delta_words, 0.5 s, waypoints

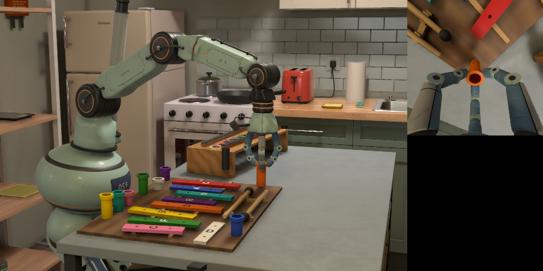R 167 398 1681, 0 100 -1, 14 1 99, 28, tips 0 -23 146, 20 11 146, -18 10 146. Base. Camera 483, 0 19 98, 100 1 0

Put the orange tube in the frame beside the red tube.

R right 11 up 71 away 128 close 15t500507497i492495496m508495496 B500500500
